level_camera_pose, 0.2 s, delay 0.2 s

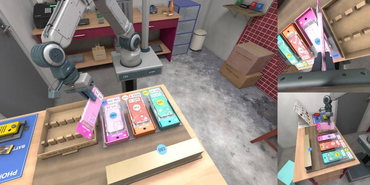R -202 421 366, 31 95 6, -95 30 12, 10. Base. Camera 595, -1 73 69, 100 1 0
R450605342531595506405530512010 B500500500

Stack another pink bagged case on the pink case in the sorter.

R462612346553583515420555477007
